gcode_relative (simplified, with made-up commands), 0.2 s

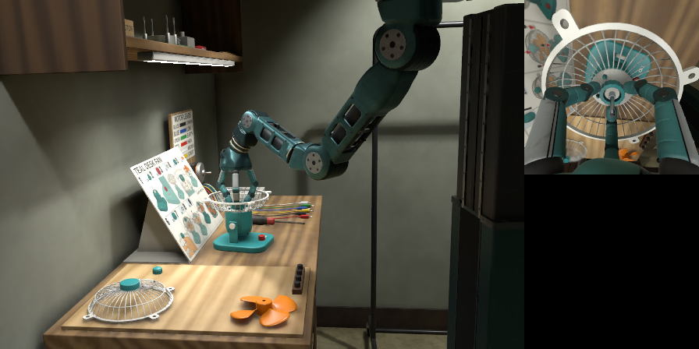R 465 -376 135, 0 0 -100, -86 50 0, 41, tips 0 -28 152, 25 14 151, -26 15 151. Base. Camera 383 1102 495, 1 -98 -19, -100 0 -3

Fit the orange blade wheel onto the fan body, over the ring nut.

G91 G1 X0.2 Y-0.1 Z9.0 A0.0 B0.0 C0.0 S45.2
M100 (thumb) 0.0 -1.5 1.0
M100 (index) 1.6 0.3 1.7
M100 (middle) -1.1 0.6 1.0
